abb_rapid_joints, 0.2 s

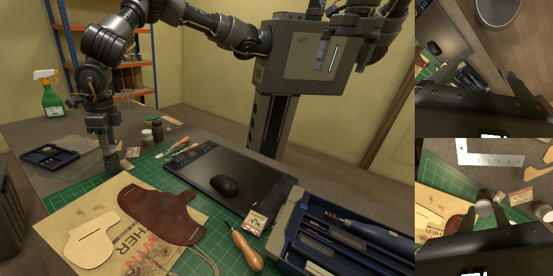R joints -39 115 -4 78 -48 28 7, 384 -715 843, 1 0 -100, -100 -1 -1, 39. L joints 149 -10 -114 100 -40 51 -149, 379 -70 1100, 0 0 -100, 0 100 0, 110. Torso joints 649. Camera 916 -478 1167, -87 10 -47, 8 100 5
T_ROB_R: MoveAbsJ [-38.9,115.4,-3.8,77.9,-48.0,27.9,6.6], vmax, fine, tool0;
T_ROB_R: g_MoveTo 39.3;
T_ROB_L: MoveAbsJ [149.5,-9.8,-114.5,99.8,-39.7,51.1,-149.3], vmax, fine, tool0;
T_ROB_L: g_MoveTo 110.0;
Set_torso [649.4];

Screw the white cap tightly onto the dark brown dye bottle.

T_ROB_R: MoveAbsJ [-40.5,112.7,2.3,76.8,-53.7,25.1,30.9], vmax, fine, tool0;
T_ROB_R: g_MoveTo 28.4;
T_ROB_L: MoveAbsJ [149.5,-9.9,-114.5,99.6,-39.8,51.2,-149.4], vmax, fine, tool0;
